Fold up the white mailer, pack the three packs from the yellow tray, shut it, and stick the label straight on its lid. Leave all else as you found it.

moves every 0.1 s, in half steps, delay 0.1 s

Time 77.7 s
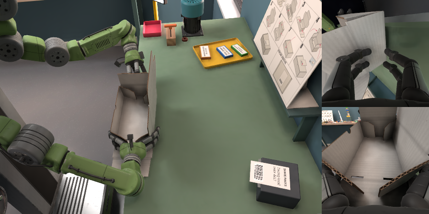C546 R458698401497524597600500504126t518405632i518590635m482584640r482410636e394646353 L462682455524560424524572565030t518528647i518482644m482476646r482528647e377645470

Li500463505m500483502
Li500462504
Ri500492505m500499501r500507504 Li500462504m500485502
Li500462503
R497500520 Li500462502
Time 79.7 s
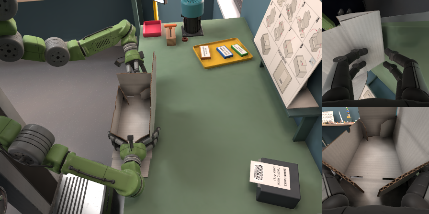C546 R458698400496523597600501504126t518404631i518591635m482583640r482409635e394646353 L462682456524560424525572565037t518528647i518475645m482469647r482528647e377645471

Lm500499501
Lm500499501
Lm500499501
Lm500500501
Li500460501
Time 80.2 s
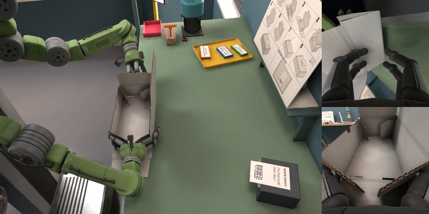C546 R458698400496524597600501504126t518404631i518591635m482583640r482409635e394646353 L462682456524560424525572565037t518528647i518475645m482471647r482528647e378645471

hold
Lm500499500
hold
hold
hold
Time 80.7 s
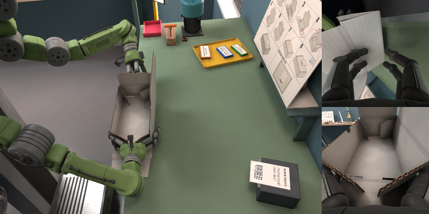C546 R458698400496524597600500504126t518404631i518591635m482583640r482409635e394646353 L462682456524560424525572565037t518528647i518475645m482472647r482528647e378645471

Lm500499500
Lm500500499
Li500459501
hold
hold
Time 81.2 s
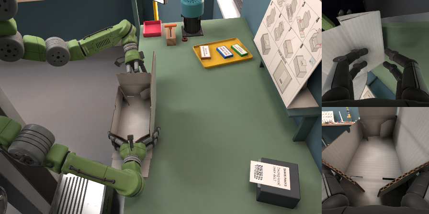C546 R458698400496524597600500504126t518404631i518591635m482583640r482409635e394646353 L462682456523560424525572564037t518528647i518475645m482472646r482528647e378645471

hold
hold
hold
hold
hold
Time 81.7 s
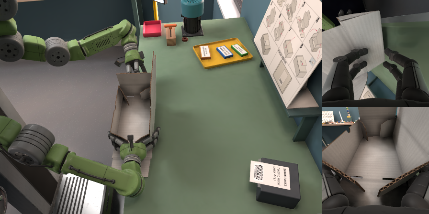C546 R458698400496524597600500504126t518404631i518591635m482583640r482409635e394646353 L462682456523560424525572564037t518528647i518475645m482472646r482528647e378645471

hold
hold
hold
hold
Li500458500
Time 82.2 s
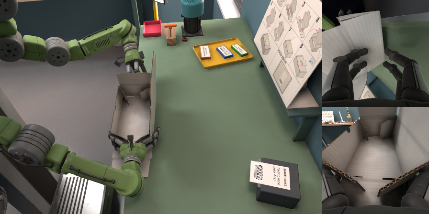C546 R458698400496524597600500504126t518404631i518591635m482583640r482409635e394646353 L462682456523560424525572564037t518528647i518475645m482472646r482528647e378645471

hold
hold
Li500459501
Li500460501
hold
